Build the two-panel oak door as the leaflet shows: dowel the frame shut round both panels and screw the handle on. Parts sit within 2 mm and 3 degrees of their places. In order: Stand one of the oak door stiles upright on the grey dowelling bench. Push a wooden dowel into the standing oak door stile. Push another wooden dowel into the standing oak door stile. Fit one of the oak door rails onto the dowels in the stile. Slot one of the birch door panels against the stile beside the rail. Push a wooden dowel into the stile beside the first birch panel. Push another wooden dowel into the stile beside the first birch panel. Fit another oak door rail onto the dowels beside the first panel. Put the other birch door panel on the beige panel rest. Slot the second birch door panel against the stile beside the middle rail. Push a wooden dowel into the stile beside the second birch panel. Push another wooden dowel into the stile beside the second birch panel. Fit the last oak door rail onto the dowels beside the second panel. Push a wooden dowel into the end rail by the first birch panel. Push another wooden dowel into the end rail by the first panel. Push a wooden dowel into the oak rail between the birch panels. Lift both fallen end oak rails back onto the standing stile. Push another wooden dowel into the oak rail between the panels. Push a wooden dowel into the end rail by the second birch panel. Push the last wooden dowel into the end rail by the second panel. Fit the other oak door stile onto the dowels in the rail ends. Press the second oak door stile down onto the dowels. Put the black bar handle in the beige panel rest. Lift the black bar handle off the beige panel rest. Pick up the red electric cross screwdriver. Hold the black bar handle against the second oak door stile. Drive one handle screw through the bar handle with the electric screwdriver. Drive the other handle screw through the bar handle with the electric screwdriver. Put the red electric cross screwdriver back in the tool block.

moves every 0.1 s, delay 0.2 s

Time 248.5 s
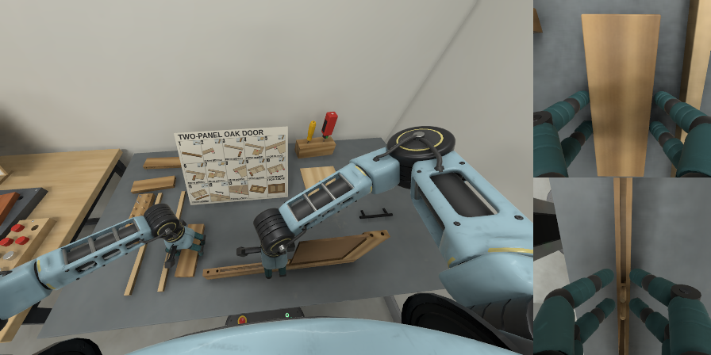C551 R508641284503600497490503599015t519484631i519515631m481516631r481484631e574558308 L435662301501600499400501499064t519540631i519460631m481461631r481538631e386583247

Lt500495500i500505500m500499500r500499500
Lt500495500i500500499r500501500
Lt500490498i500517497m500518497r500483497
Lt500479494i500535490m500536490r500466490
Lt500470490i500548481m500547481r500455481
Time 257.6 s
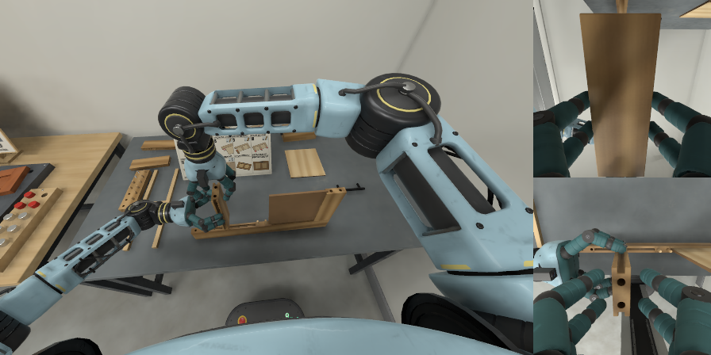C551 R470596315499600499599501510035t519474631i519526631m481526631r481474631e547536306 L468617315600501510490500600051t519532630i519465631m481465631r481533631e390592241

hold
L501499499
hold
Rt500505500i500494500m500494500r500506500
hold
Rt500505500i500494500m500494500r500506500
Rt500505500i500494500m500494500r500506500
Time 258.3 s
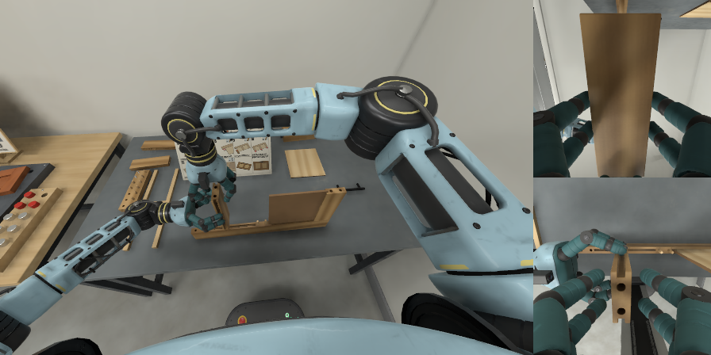C551 R470597315499600500599501510031t519477631i519524631m481524631r481477631e547537306 L468617315600501510490500600051t519532630i519465631m481465631r481533631e390592241

Rt500505500i500494500m500494500r500506500
Rt500505500i500494500m500494500r500506500
Rt500505500i500494500m500494500r500503500
Rt500501499i500498499m500498499
Rt500511495i500482492m500482492r500519492
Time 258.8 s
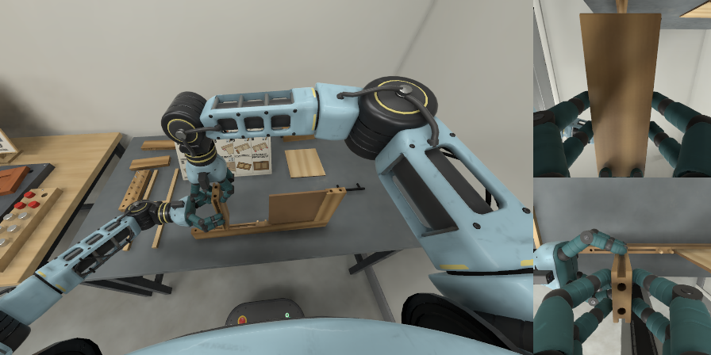C551 R470597315499600500599501510017t519483631i519517632m481516632r481483632e547537306 L468617315600501510490500600051t519532630i519465631m481465631r481533631e390592241

Rt500522489i500468481m500468481r500533481
Rt500528484i500460472m500460472r500542471
Rr500540471
Rr500540472
hold
Rt500526486
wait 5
R502498499
hold
hold
Lt500486497i500525494m500525494r500476494
Lt501500500i500501500m500499500r500499500
Lt500502500i500498500m500498500r500502500
Lt500504500i500496500m500496500r500504500
Lt500510500i500491500m500491500r500510500
Lt500513500i500489500m500489500r500512500
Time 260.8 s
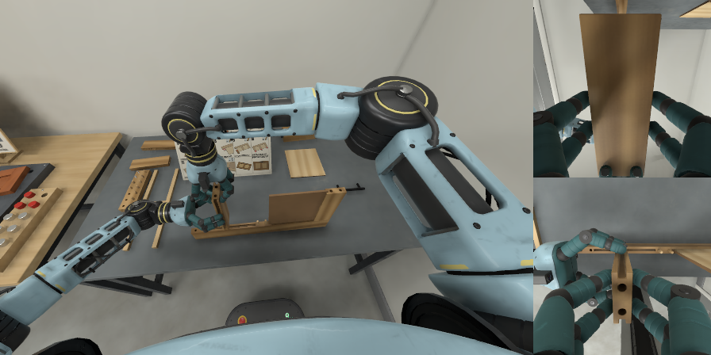C551 R470597315499600499599501510012t519486630i519514631m481514631r481486631e547537306 L468617315600501510490500600057t519535630i519462631m481462631r481536631e390592241

Lt500508500i500494500m500494500r500508500
hold
Li500501500
Lm500501500
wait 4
R502499499500504500500 L483499497t500487501i500512500m500512500r500488500
R504499499500509500500 L467499496
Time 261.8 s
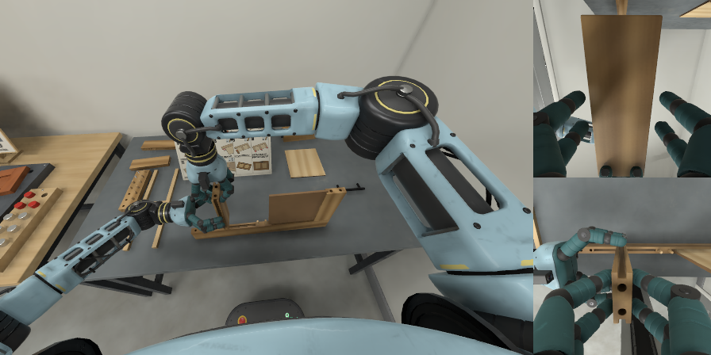C551 R470597315499600500599501510012t519486630i519514631m481514631r481486631e547537306 L468617315600501510490500600075t519546630i519454631m481454631r481545631e390592241

R507499499500518500500 L462500495t500488500i500512500m500512500r500488500
R510499499500527500500 L470500495t500493500i500511500m500511500r500489500
R513499499500536500500e511492500 L483500497t500492498i500512498m500512498r500488498
R516499500500542500500 L492500498500501501500t500496500i500504500m500504500r500496500
R517499500500545500500 L501503499499501504500t500492499i500511498m500511498r500489498
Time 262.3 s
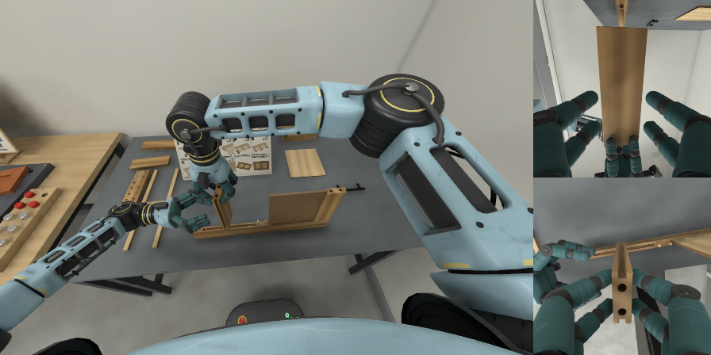C551 R472597315499600500599501488012t519486630i519514631m481514631r481486631e549537307 L457617314600501510490500600045t519531631i519469631m481469631r481531631e387589239

R517498500500546500500 L507506499499500507500t500483495i500524492m500524492r500476492
R517499500499546500500 L516511500499500511500t500501501i500499501m500499501r500502501
R517499500499546500500 L523514500499500514500t500506502
R518500500499546500500 L528517500498500517500r500514504
R520501501500544499500 L530517500498500518500i500493501m500493501
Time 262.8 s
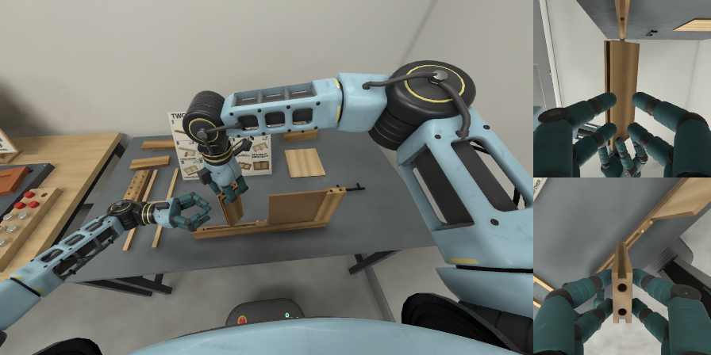C551 R479597316499600500571501429012t519486630i519514631m481514631r481486631e555533307 L458620314599509509491501600021t519521630i519483629m481483629r481517629e386587239

R523502501500540499500 L530518500498500519500
R526502502500534499500 L530518501498500519500r500501500
R531502502499525500500t500525487i500461472m500461472r500540471 L530518501499500519500
R534502502499515500500 L529516501499499518500
R526502501 L521511501499499513500
